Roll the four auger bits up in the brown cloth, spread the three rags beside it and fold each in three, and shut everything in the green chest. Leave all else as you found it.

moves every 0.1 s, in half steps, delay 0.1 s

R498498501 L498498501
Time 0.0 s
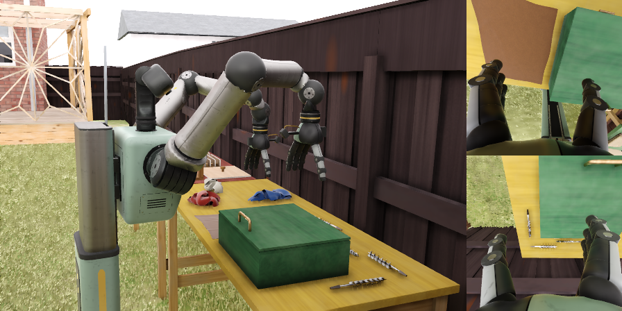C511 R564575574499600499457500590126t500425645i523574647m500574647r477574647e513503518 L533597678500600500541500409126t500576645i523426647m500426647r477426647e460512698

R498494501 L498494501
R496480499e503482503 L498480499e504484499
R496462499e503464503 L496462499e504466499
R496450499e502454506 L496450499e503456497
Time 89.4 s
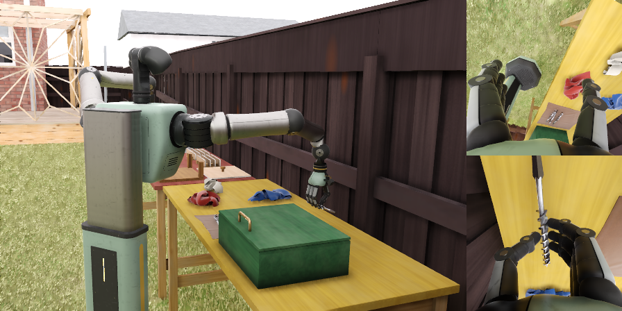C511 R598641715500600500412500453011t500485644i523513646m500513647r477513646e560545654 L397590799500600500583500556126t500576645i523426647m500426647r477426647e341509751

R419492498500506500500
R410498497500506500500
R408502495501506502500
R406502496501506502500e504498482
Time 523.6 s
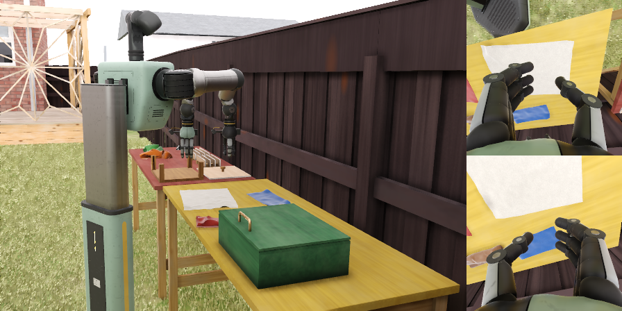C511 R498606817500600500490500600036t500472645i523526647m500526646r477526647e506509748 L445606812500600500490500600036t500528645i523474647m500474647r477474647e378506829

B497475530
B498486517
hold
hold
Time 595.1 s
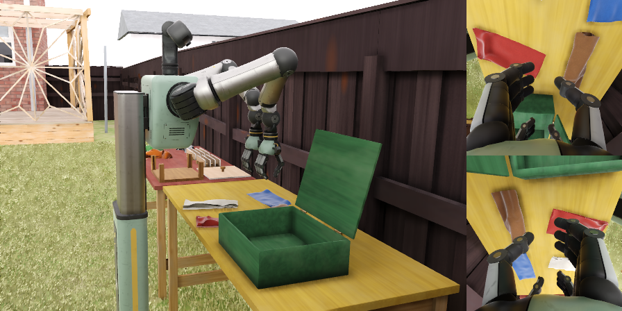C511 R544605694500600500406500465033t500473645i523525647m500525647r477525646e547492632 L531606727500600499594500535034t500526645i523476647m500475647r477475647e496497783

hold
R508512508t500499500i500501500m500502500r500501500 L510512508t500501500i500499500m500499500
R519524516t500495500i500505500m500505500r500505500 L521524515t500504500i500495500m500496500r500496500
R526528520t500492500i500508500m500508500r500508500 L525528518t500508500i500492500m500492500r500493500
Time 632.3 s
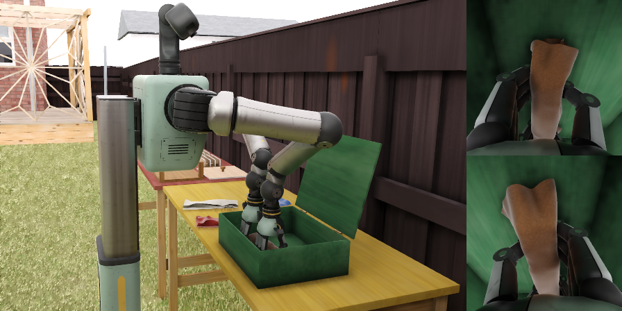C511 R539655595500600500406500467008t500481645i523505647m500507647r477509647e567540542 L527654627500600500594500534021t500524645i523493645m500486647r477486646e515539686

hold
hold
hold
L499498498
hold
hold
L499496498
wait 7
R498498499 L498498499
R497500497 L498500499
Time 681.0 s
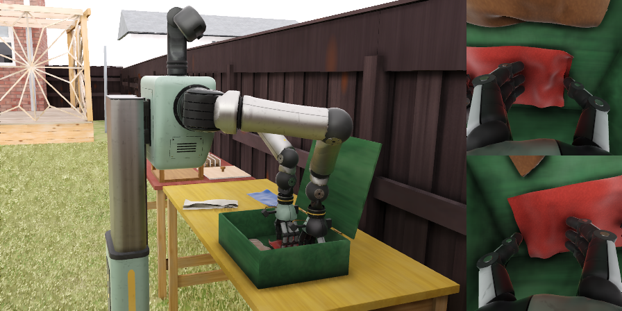C511 R576655599500600501466499594073t500453645i523543647m500544647r477544647e574536541 L556655638500600500466500594064t500542645i523461646m500461647r477459647e523537688

R491470498m500501500 L496468499t500505500i500495500m500494500r500496500
R491468498 L495468497i500494500
R493480498 L496480499
R496494499
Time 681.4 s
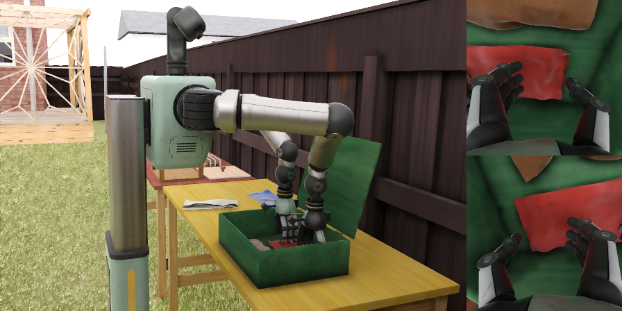C511 R574650599500600500466500594073t500453645i523545647m500544647r477545647e574533539 L555649637500600500466500594073t500546645i523456646m500456647r477456647e523534689

L498500501
R498498501t500502500i500499499m500498500r500498500 L498498501t500498500i500502500m500502500r500502500
R496490499t500505500i500495499m500495500r500495500 L496490499t500494500i500506500m500505500r500505500
R496482499t500509500i500492500m500491500r500491500 L494482500t500491500i500509500m500509500r500509500
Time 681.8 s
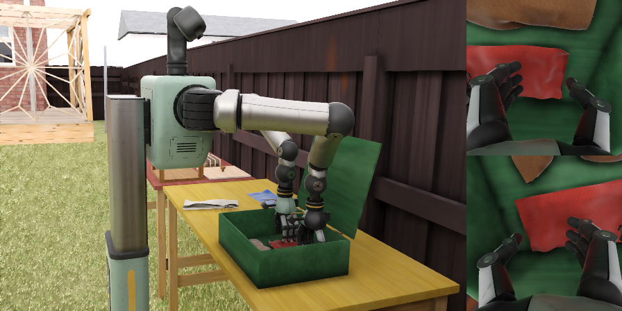C511 R574649599500600500466500594071t500454645i523543646m500543647r477543647e574533539 L555648638500600500466500594070t500545645i523457646m500457647r477457647e523534689

R496472499t500511500i500490500m500489500r500489500 L491472498t500489500i500511500m500511500r500511500
R493464498t500502500i500499500m500499500r500499500 L491464498t500498500i500501500m500501500r500501500
R493456498t500505500i500497500m500498500r500498500 L491456496t500494500i500503500m500503500r500503500
R491452498t500502500i500498500m500498500r500498500 L488452495t500498500i500502500m500502500r500502500
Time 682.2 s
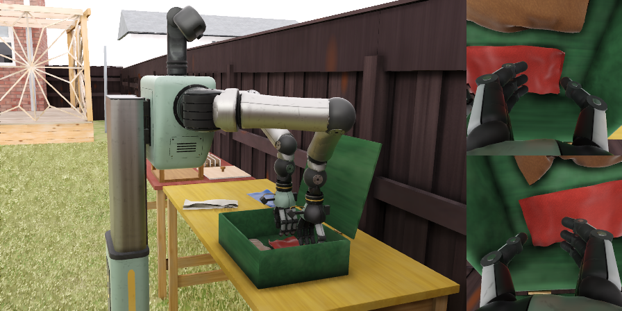C511 R574642599500600501466500594057t500461645i523537647m500536647r477537647e574529537 L554641637500600500466500594057t500537645i523464646m500463647r477464647e522529691

R491446498t500501500i500499500m500499500r500499500 L489446497t500499500i500501500m500501500r500501500
R494442500t500504500i500498500m500498500r500498500 L487442497t500496500i500503500m500503500r500503500
R492440500t500501500e498460494 L487440497t500498500m500503500e495458503
R492442500i500499500 L487444497t500497500i500502500m500502500
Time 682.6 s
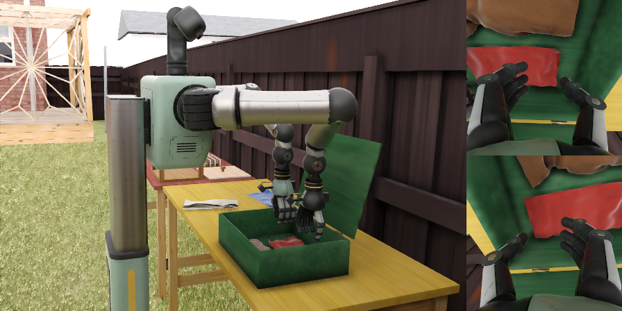C511 R573630598500600501466499594052t500464645i523535647m500534647r477535647e573521534 L551629636501600500466500594050t500534645i523467647m500466647r477466647e521521693

R494448502498494501500t500504500i500497500m500497500r500497500 L491450498500494500500t500499500m500502500
R498454509498486501500t500501500i500499500m500499500r500499500 L492456502500486500500i500501500r500501500
R499458519500482500500t500502500i500499500m500499500r500499500 L493460506500482500500
R499460527500480500500i500499500m500499500r500499500 L490462509501478502500
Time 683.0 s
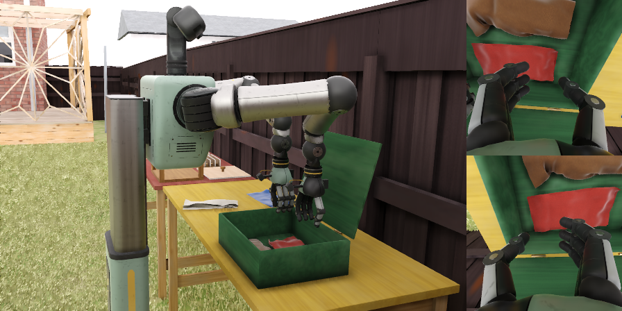C511 R572619600500600500458500591049t500466645i523533647m500533647r477533647e573515534 L550619637501600500459500591048t500533645i523468647m500468647r477467647e519516696

R496464532498476501500 L488464509501476502500
R497466538500474500500 L487468512500476500500
R499472544500472500500i500499500 L485472514500474500500e487474512
R499478544500472500500 L485480514500472500500e486466510
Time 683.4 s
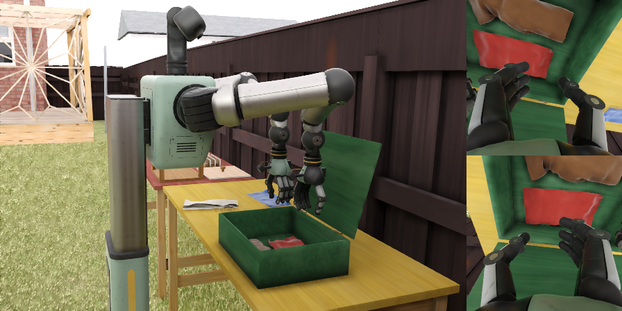C511 R572613608500600500442500581048t500466645i523533647m500532647r477533647e572510541 L547613639500600500442500582048t500533645i523468647m500468647r477468647e516511699

R499484544500472500500 L485484512500470500500e487476512
R499490544500472500500 L483490513500470500500e488492511
R499496542499474498500 L485496514500474500500
R500498539499474498500 L487498512500474500500
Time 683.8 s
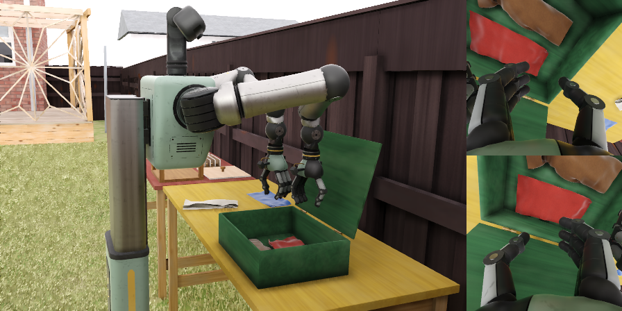C511 R573611618500600500426500567048t500466645i523532647m500532647r477533647e571509550 L545610642500600500426500568048t500533645i523468647m500468647r477468647e513508702

R498498533500476500500e492490539 L488498509500476500500
R499498527500478500500e494494531 L489500507500478500500
R499498519502480499500e495498522 L491500504500480500500
R499498511500486500500 L494498502500484500500
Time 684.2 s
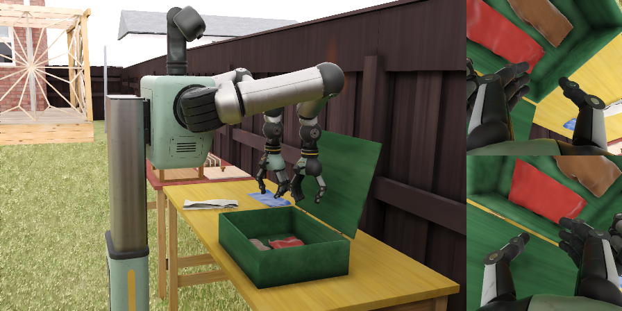C511 R573611624500600500416500554048t500466645i523532647m500532647r477532647e570507557 L543611644500600500416500554048t500533645i523468647m500468647r477468647e511509704

R499498504500492500500
hold
hold
hold
hold
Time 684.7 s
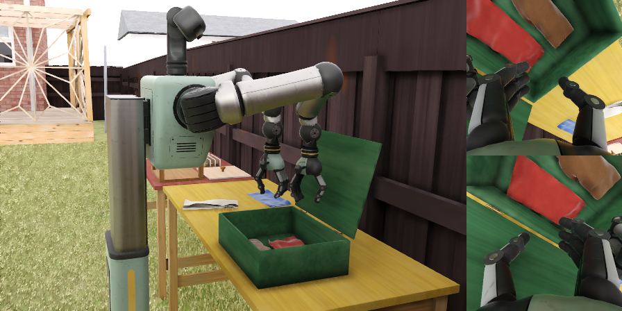C511 R573610625500600500414500551048t500466645i523532647m500532647r477532647e570507558 L543610644500600500414500551048t500533645i523468647m500468647r477468647e511509704

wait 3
B501502503
B503509510
B506520522
B508531533
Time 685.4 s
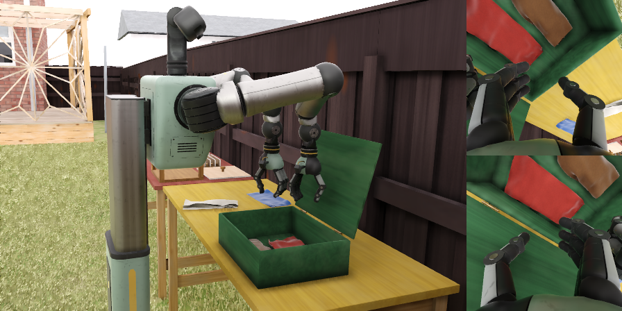C511 R572610631500600501412499548048t500466645i523532647m500532647r477532647e570507566 L541610650500600500412500548048t500533645i523468647m500468647r477468647e507509710

L493502514 B510540544
R493498512 B512548552
B514555561
B515559565
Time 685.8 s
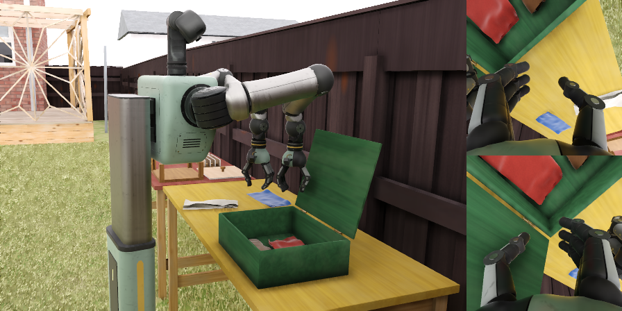C511 R561611672500600500406500534048t500466645i523532647m500532647r477532647e569507605 L527611685500600500406500534048t500533645i523468647m500468647r477468647e485509738

B515564570
B515565571
B515564571
B515563570
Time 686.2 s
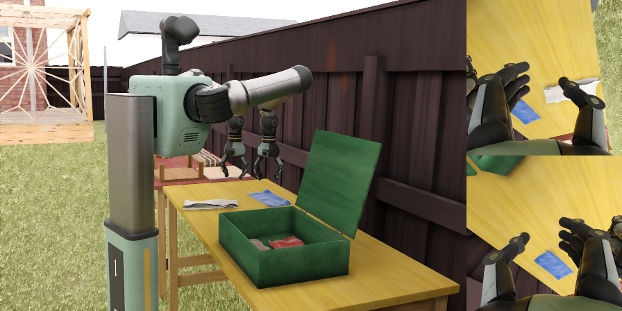C511 R536611722500600500401500513048t500466645i523532647m500532647r477532647e559507659 L500611728500600500401500513048t500533645i523468647m500468647r477468647e448509771

B514558565
B513553559
B512546550
B511539543
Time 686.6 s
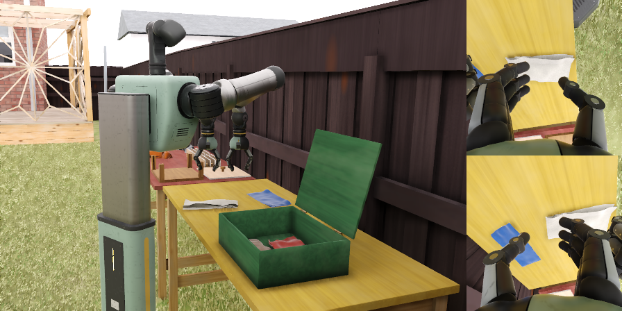C511 R506610759500600499400500495048t500466645i523532647m500532647r477532647e541507700 L470611759501600499400501495048t500533645i523468647m500468647r477468647e412509791

B508528532
B505518521
B502508509
hold
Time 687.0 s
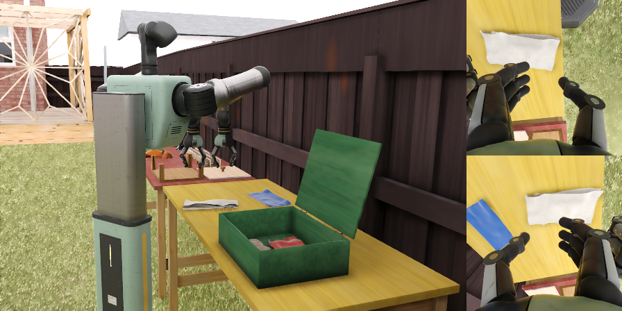C511 R493610772500600499401500488048t500466645i523532647m500532647r477532647e532507716 L457611769501600499401501489048t500533645i523468647m500468647r477468647e397509797

hold
hold
hold
hold
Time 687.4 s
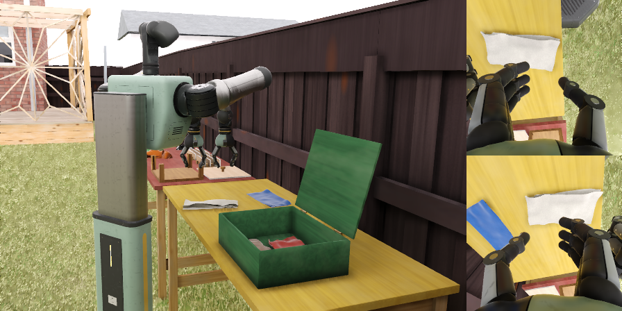C511 R495610771500600500401500488048t500466645i523532647m500532647r477532647e532507716 L459610768500600500401500489048t500533645i523468647m500468647r477468647e397509797

hold
L499498496
hold
hold
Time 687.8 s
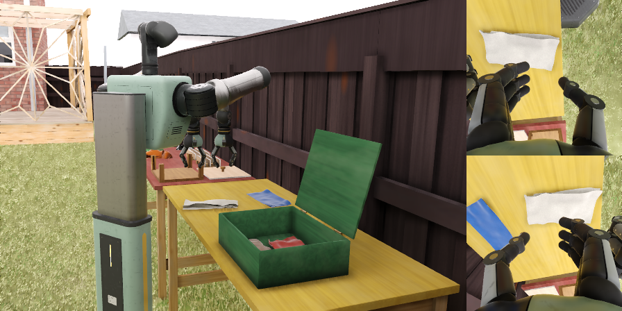C511 R494610771500600500401500488048t500466645i523532647m500532647r477532647e532507716 L458611768500600500401500489048t500533645i523468647m500468647r477468647e397509797

R504518499 L499518498
R507540502 L498538501
R509550502500502500500 L497548503500502500500
R509546502 L499546502
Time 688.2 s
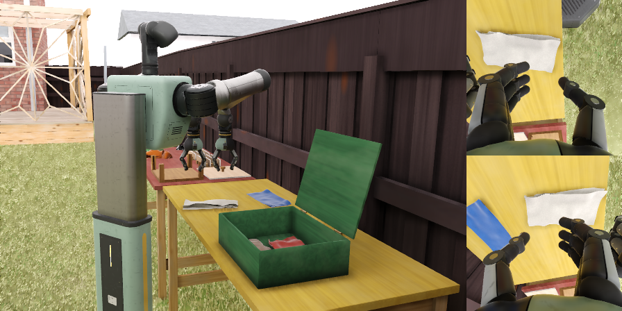C511 R496617772500600499401500489048t500466645i523532647m500532647r477532647e532511717 L458617769500600500401500489048t500533645i523468647m500468647r477468647e398514798

R509546502 L499546502500502500500
R506544500502502499500 L498544501
R508544500 L498544499502502499500
R508546500 L498546501e512526499
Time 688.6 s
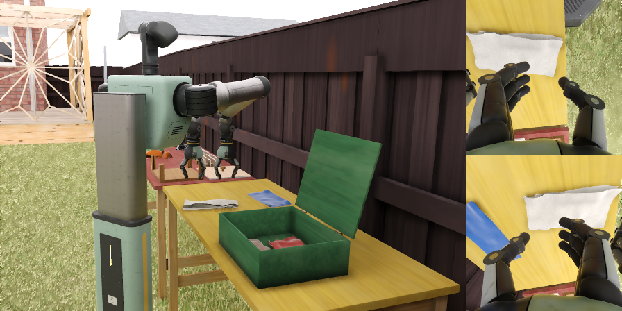C511 R498628772500600500400500490048t500466645i523532647m500532647r477532647e532518718 L458628769500600500400500490048t500533645i523468647m500468647r477468647e400521798

R509546502500502500500 L499546502e508526500
R509546502 L499544502500502500500e506528500
R509546502 L498546501e508532500
R509544502502502499500 L498544501
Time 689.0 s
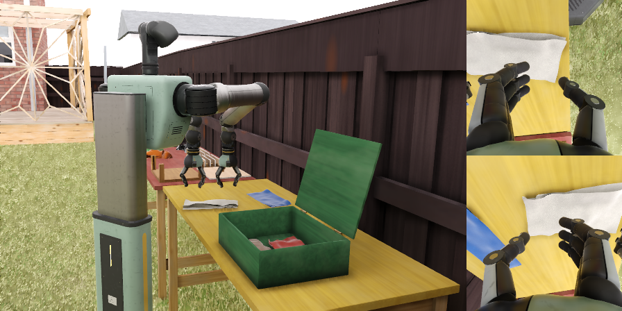C511 R500638773500600499400500491048t500466645i523532647m500532647r477532647e531525720 L458638770500600500400500492048t500533645i523468647m500468647r477468647e402527798

R507542502 L498542501
R506542500501502502500 L500542500499502498500
R504540499e489526507 L500540500
R502538499 L498536499
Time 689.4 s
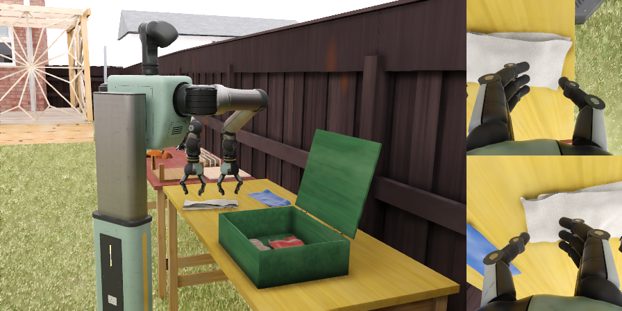C511 R501648774499600500400499493048t500466645i523532647m500532647r477532647e530531721 L458648771500600499400500492048t500533645i523468647m500468647r477468647e403533797

R499534498 L498534499
R499534496 L499534498
R499532498 L499532498e511516495
R499530498 L498530499e511514495
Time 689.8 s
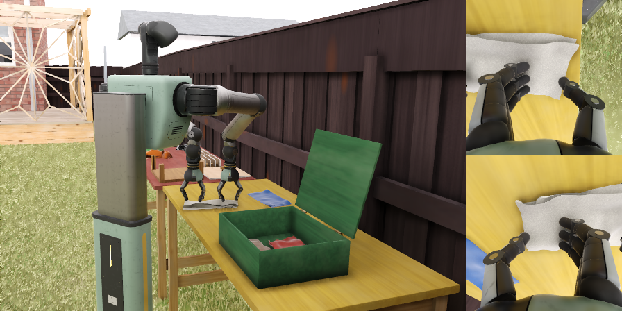C511 R501656774499600500400499493048t500466645i523532647m500532647r477532647e528537721 L458655771500600499400500492048t500533645i523468647m500468647r477468647e404538796

R499518498 L499518498e507512496
Le503508497
hold
hold
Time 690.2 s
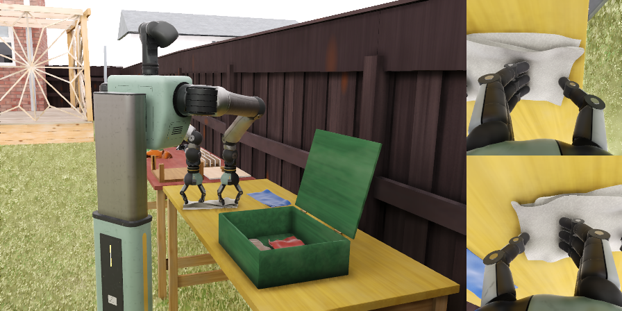C511 R501658774499600500400499493048t500466645i523532647m500532647r477532647e527538722 L458658771500600500400500492048t500533645i523468647m500468647r477468647e405539796

hold
hold
R499502498 L498502499
R499504498 L498504499502500499500
R498504499499498498500 L498504499
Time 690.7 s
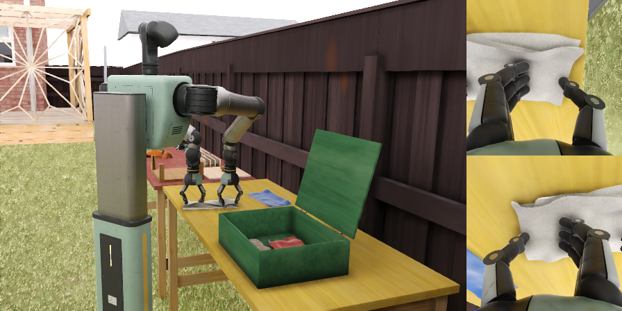C511 R501659774499600500400499493048t500466645i523532647m500532647r477532647e527539722 L458658771501600500400501492048t500533645i523468647m500468647r477468647e405540796

R498504499 L499504498
R499506498 L499504498
L498506499
hold
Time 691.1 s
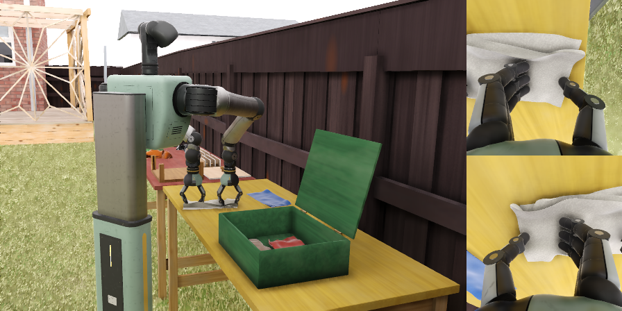C511 R501659774499600500400499492048t500466645i523532647m500532647r477532646e526539722 L458659771501600501400501492048t500534645i523468646m500468647r477468647e405540796

hold
Lm500499500
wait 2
Lr500501500
R499504498500502500500t500504500i500496500m500496500r500497500 L498504499t500496500i500504500m500504500r500504500
Rt500505500i500495500m500495500r500495500 L498504499499500502500t500495500i500505500m500505500r500505500
R499504498500502500500t500505500i500495500m500495500 L500504500r500505500
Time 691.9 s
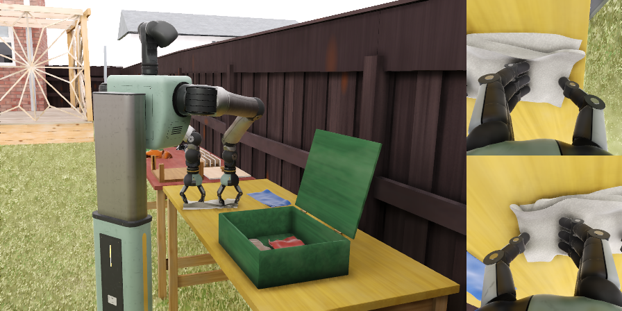C511 R501659774499600500400499492044t500468645i523530647m500530647r477531646e527539722 L458659771501600500400501492045t500532645i523470646m500470647r477470647e405540796

R498504499t500505500i500495500m500495500r500496500 L502504499t500495500i500505500m500505500r500505500
R495504497t500505500i500495500m500495500r500495500 Lt500495500i500505500m500505500r500505500
R495504497t500505500i500495500m500495500 L499504498t500495500i500505500m500505500r500505500
R495504497t500506500i500495500m500495500r500495500 L502504499t500495500i500505500m500505500r500505500
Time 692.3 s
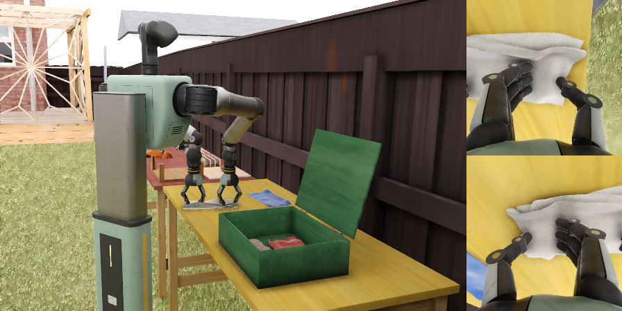C511 R500659774499600500400499493035t500471645i523526647m500525647r477527646e526539722 L459659771500600500400500492036t500528645i523474647m500474647r477473647e406540796

R493504498i500495500m500495500r500495500 L502504499t500495500i500505500m500505500r500505500
R493506496t500506500i500495500m500495500 L502504499t500495500i500505500m500505500r500505500
R493506496t500506500i500494500m500495500r500495500 L502506499t500495500i500505500m500505500r500505500
R495504497t500506500i500494500m500495500r500495500 L502504499t500495500i500505500m500505500r500505500
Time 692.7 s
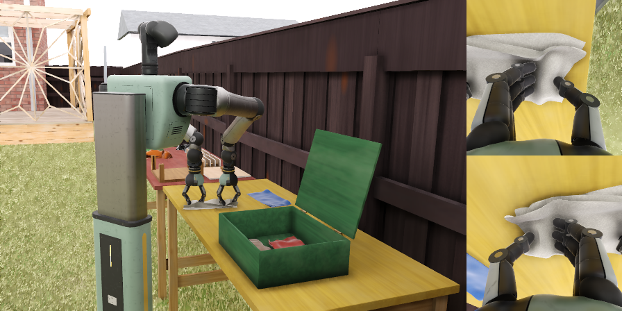C511 R499659774499600500400499493024t500477645i523521647m500518647r477523646e526539722 L460659771500600500400500492027t500523645i523479647m500479647r477478647e406541795

R495504497t500506500i500494500m500494500r500495500 L501504498t500495500i500505500m500505500r500505500
R493506498t500506500i500494500m500494500r500495500 L502506499t500495500i500506500m500506500r500506500
R493506496t500506500i500493500m500494500r500495500 L502504499t500494500i500506500m500506500r500506500
R495504495t500506500m500494500r500495500 L501504498i500506500m500506500r500506500
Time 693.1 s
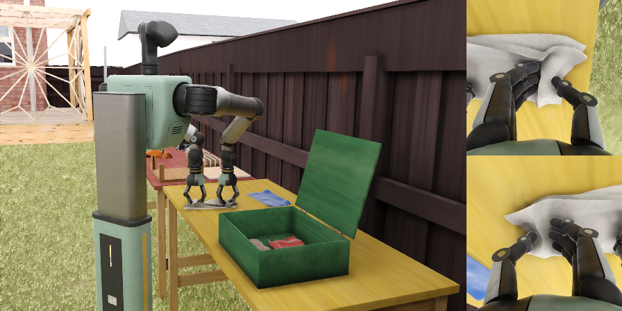C511 R498659774499600500400499493014t500480646i523517647m500513647r477519647e526540723 L461659771500600500400500492019t500520645i523483647m500483647r477482647e407541795

R495504495t500507499i500493499m500494500r500495500 L502506499t500494500i500506500m500506500r500506500
R495506497t500507499i500492499m500494500r500494500 L502504499t500494499i500507499m500506499r500506499
R493506496t500507499m500494500r500494500 L501504498t500496499i500507499m500507499r500506499
R493504496t500501499i500494499m500493499 L502506499t500499499i500506499m500507499r500507499
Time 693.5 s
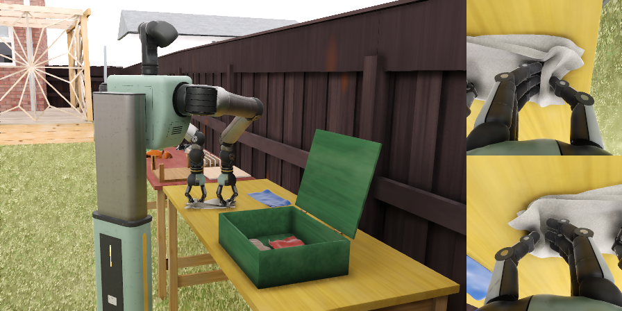C511 R497659774499600500400499493004t500485645i523510647m500507647r477515647e525540723 L462659771500600500400500492012t500516645i523490647m500487647r477487647e408541795

R493504496i500494499m500493499r500494499 L502504499i500505500
R493504498i500495500r500494499 L502504499i500505500m500500499r500505500
R493504498i500496500r500494499 L503504497i500505500r500505500
Ri500496500r500495500 L501504498t500499500i500505500r500505500
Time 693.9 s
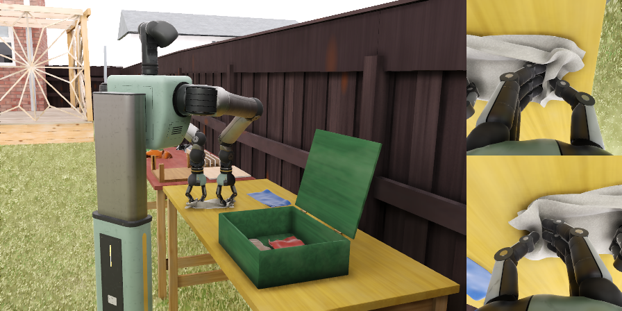C511 R496659774499600500400499493002t500483645i523504647m500502647r477509646e525540723 L463659771500600500400500492009t500517645i523495647m500490646r477492647e409541794

R495506497t500501500i500496500r500495500 Li500505500r500506500
Rr500495500 Lr500506500
R497504497r500495500 Li500501499r500502499
Rr500494500 Lt500495499i500502499m500502500r500503499
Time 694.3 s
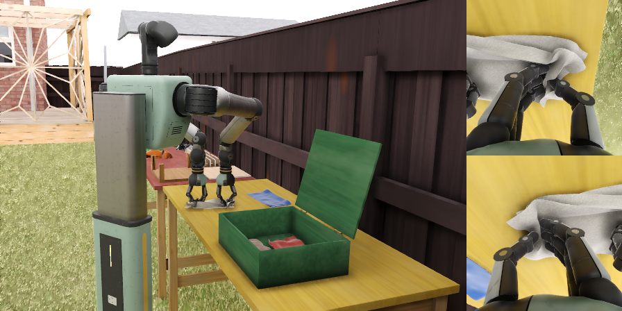C511 R496659774499600500400499493002t500482646i523501647m500501647r477506647e525540723 L463659771500600500400500492010t500517645i523499646m500489646r477495647e409541794

Rt500503499r500498499 Lt500492497i500503498m500503499r500504497
Rt500506498i500498499m500496499r500497498 L498506499t500491497i500504499m500504499r500505498
Rt500510496i500496498m500495497r500496497 Li500504499
Rt500511496i500495498m500494497r500495498 Li500503499m500503499
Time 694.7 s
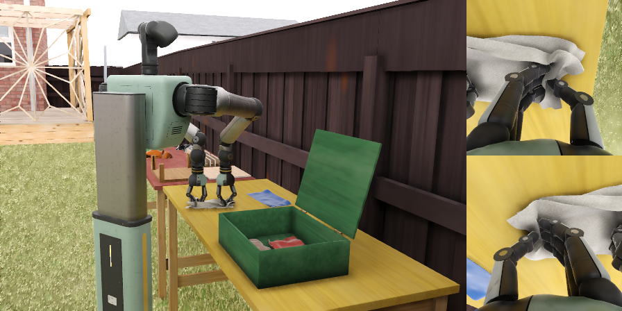C511 R496659774499600500400499493001t500483645i523500646m500501647r477504646e525540723 L463659771500600500400500492004t500513644i523502646m500491646r477496646e409541794

Lt500494498
hold
hold
hold
hold
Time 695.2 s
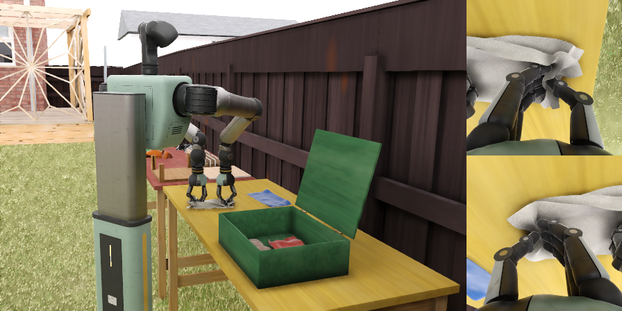C511 R496659774499600500400499493000t500484645i523498646m500502647r477504646e525540723 L463659771500600500400500492004t500513644i523502646m500492646r477497646e409541794

hold
R499502496 L497500497
R499498496 L497498497
R501494498 L498494499r500505498
R501488498 L498488499i500502499
R499484498t500509497 L497484497t500495498m500503499
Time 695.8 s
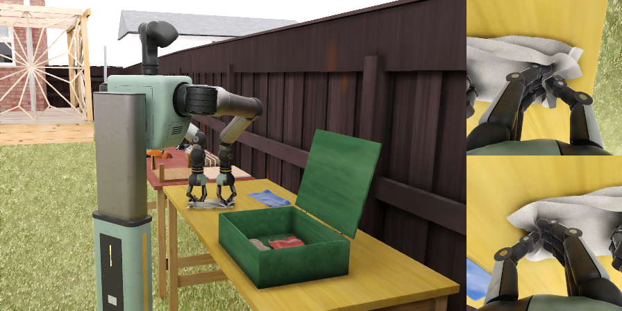C511 R496659774499600500400499493000t500484645i523497645m500502647r477503646e526539723 L463658771500600500400500492002t500511643i523503645m500492646r477497646e409540794

R499482498 L499482496
R499478498 L499478498
R499476498 L500476500
R499476498 L499476498
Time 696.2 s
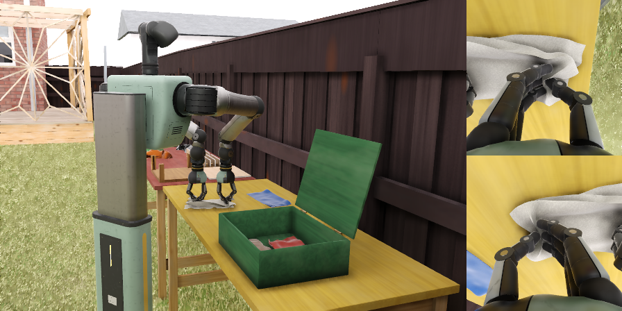C511 R496654774499600500400499493000t500485645i523497645m500502647r477501646e527536722 L463654771500600500400500492002t500511643i523504645m500491646r477499646e408538795

R499476496 L499476498
R499476498 L499478498
R499480498 L498480499
R499486496 L498484499
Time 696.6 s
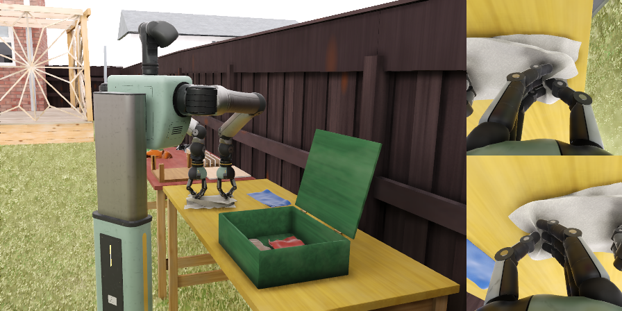C511 R496650774499600500400499493000t500485645i523497645m500502647r477501646e528533722 L463649771500600500400500492002t500511643i523504645m500491646r477499646e407535796

R499490498 L499488498
R499492498
hold
hold
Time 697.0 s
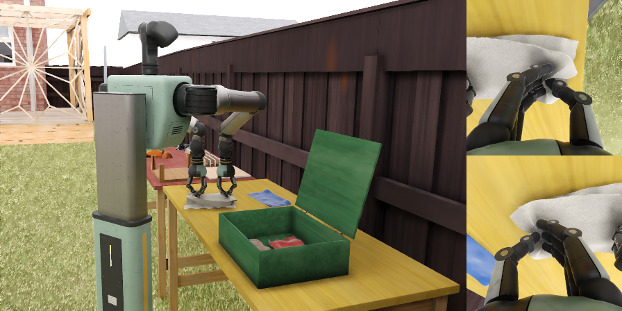C511 R496648773499600500400499493000t500485645i523497645m500502647r477501646e528532721 L463648771500600500400500492002t500511643i523504645m500491646r477499646e406534796

hold
R498504501 L501504498
R496510501 L502510499
R498516499 L500516500
R499520498 L499520498
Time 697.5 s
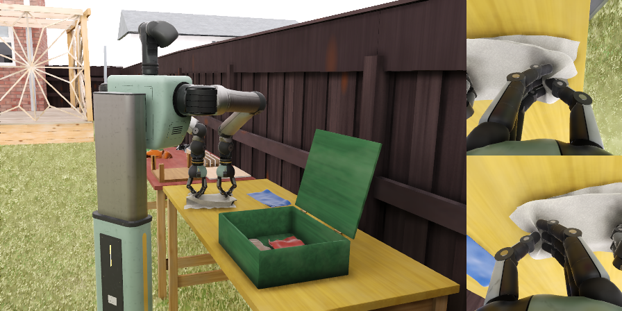C511 R496649774499600500400499493000t500485645i523497645m500502647r477501645e528534722 L463649771500600500400500492002t500511643i523504645m500491646r477499645e407536796

R499524498 L499524496e509510496
R499524498502500499500 L499524498e507510496
R499522498 L500520500
R499518498 L498518499
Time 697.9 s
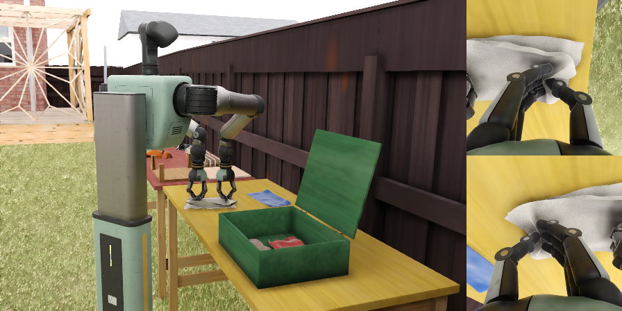C511 R496655774499600500400499493000t500485645i523497645m500502647r477501645e526538722 L463654771500600500400500492002t500511643i523504645m500491646r477499645e408539795

R499514498 L498516499
R499510498 L499512498
R499508498 L499508498
R499506498 L499504498
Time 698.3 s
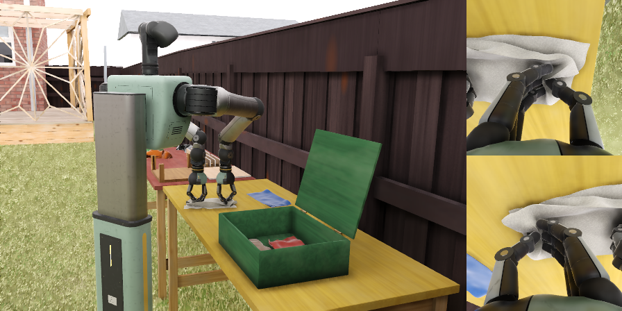C511 R496658774499600501400499493000t500485645i523497645m500502647r477501645e526540722 L463658771500600500400500492002t500511643i523504645m500491646r477499645e409541794

hold
hold
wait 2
R501498498t500502498i500507501m500501499r500507501 L495500497t500502500i500492502m500497500r500494501
R504498499498500501500t500486500i500524503m500516501r500521502 L493500498t500519502i500476504m500481502r500476503
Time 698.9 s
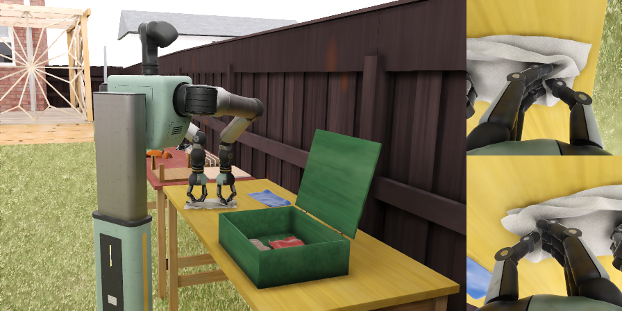C511 R496659774499600501400499493000t500485645i523497645m500503647r477501645e526540722 L463658771500600500400500492002t500511643i523504645m500491646r477499645e409541794

R506500498t500472500i500537502m500537500r500534502 L491498498t500532502i500456502m500470501r500462501
R506500498t500471501i500539501m500533501r500536501 L493498498501500498500t500530502i500464501m500474501r500468501
R506498498m500523499r500526499 L493498498t500522500m500480499
R506498498i500516499m500515499 L491498498i500486498m500489499r500487499
